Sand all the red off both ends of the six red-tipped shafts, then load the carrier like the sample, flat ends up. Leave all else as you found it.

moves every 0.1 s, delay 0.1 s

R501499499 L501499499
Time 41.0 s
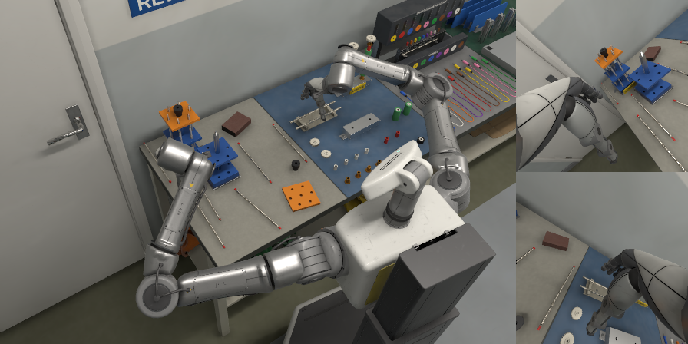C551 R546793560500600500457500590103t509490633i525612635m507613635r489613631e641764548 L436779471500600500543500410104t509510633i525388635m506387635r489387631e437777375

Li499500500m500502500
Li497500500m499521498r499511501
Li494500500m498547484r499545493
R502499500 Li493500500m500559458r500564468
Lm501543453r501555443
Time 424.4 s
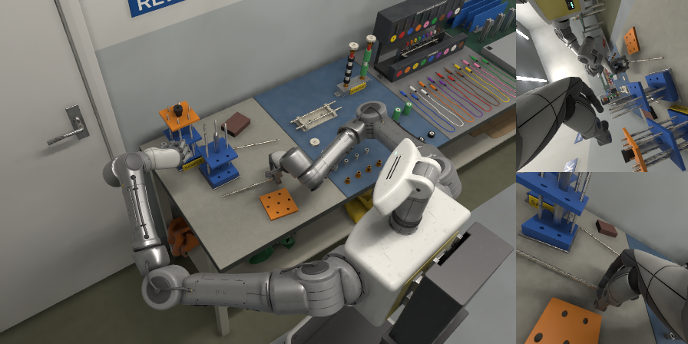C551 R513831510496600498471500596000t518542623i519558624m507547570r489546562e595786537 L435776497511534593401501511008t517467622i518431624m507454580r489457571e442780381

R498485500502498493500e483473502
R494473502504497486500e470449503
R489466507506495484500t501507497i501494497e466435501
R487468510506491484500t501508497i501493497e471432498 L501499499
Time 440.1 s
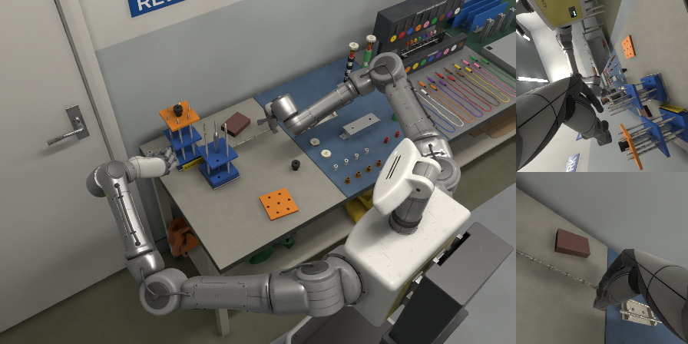C551 R510822564512599504468500595000t518542623i519559624m507548573r489545564e598738541 L425776489511534593401501511008t517467622i518431624m507454580r489457571e441779377

R491471512507489485500t501512495m500500498
R491473510508488485500t501513495i502489494m500501498r500501498
R491474508508488485500t501512495i502490494m500501498e476486488
R492476505509488486500t501513494i502489493m500501498e478487488
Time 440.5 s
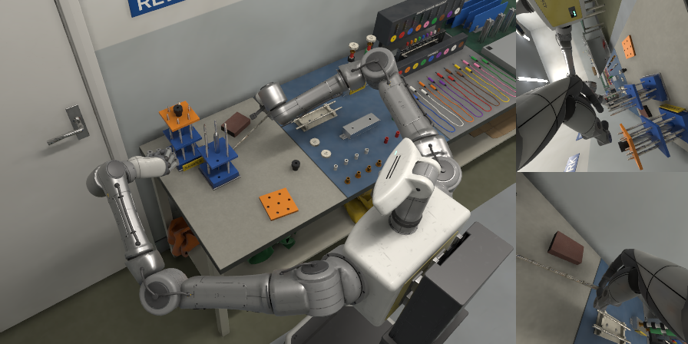C551 R507810570532593517453500588000t518542623i520559624m507548570r489546562e589732538 L425776489511534593401501511008t517467622i518431624m507454580r489457571e441779377

R493477503509488487500t500509496i501492496m500500498r500500499e480489489
R494480500510488487500t500508496i500493496
R495480499511489487500t500506497i501495497
R496484495511488487500t500506497
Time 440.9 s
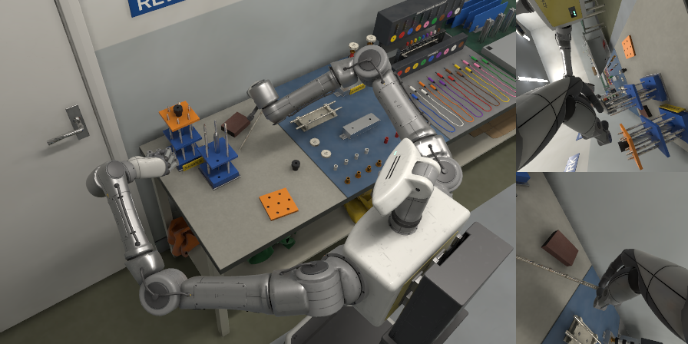C551 R504799572546581537437500578000t518543623i519559624m507549568r489546561e581725532 L425776489511534593401501511008t517467622i518431624m507454580r489457571e441779377

R498485493511488488500t500506498m500500501
R500488491512488489500t500506498
R502489489512489489500t500506498
R504491486512489489500t500506498e493492493
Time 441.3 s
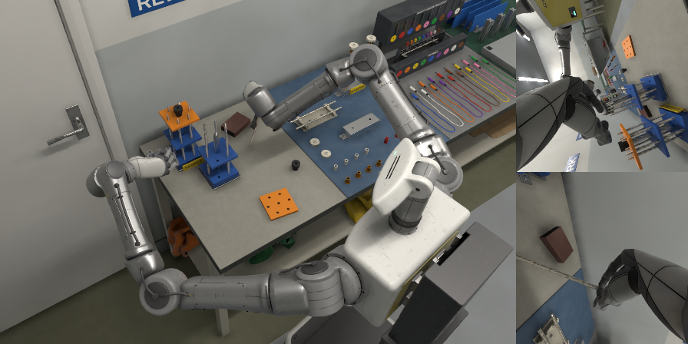C551 R503794571550567555426500567000t518543623i520559624m507548568r489546561e579722530 L425776489511534593401501511008t517467622i518431624m507454580r489457571e441779377

R505493484513489490500t500507497i500494497e493492493
R508495482513488491500t500508497i500493497e494493494
R510494480513489491500t500509496i501492496m500500499
R509481476509491494500t500510495i502490495
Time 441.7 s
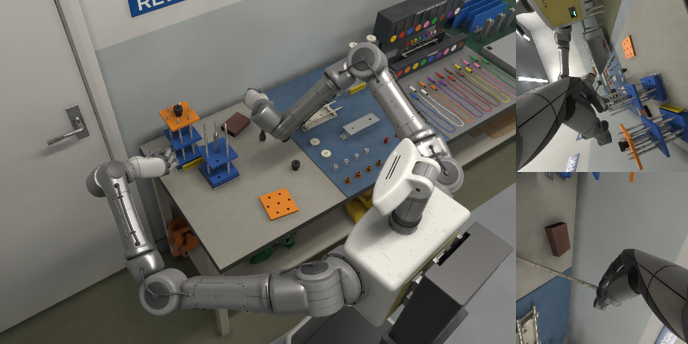C551 R504790565548548574416500554000t518543623i519560624m507549569r489546561e577718527 L425776489511534593401501511008t517467622i518431624m507454580r489457571e441779377

R506468470504493497500t500511495i502489495
R505464460501493500500t501513494i502488494e506473489
R506469451500492500500t500513495e503474487
R506473447500492500500t500513494e501476486
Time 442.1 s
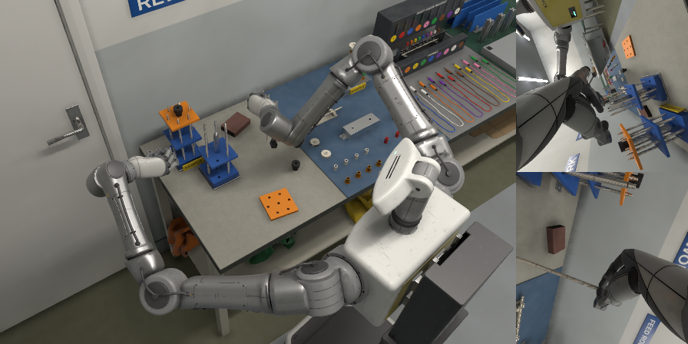C551 R506778551538538584409500542000t518543623i519559624m507548568r489546561e580706523 L425776489511534593401501511008t517467622i518431624m507454580r489457571e441779377

R505474446500492499500t500513494e499479485
R505475447501492499500t500513494e497479483
R502475447501491500500t500513494e496479482
R491475451500490500500t500513494e491482481
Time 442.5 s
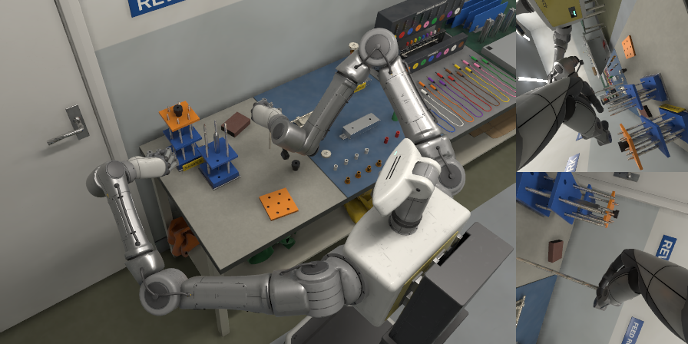C551 R508770532529537588405500531000t518543623i519559624m507548568r489546561e580699518 L425776489511534593401501511008t517467622i518431624m507454580r489457571e441779378

R478477458500489500500t500513494e487488481
R462483472501489500500t500513494e481496484
R451488486501490500500t500513494e479504488
R446491494500490500500t500513494e478508491
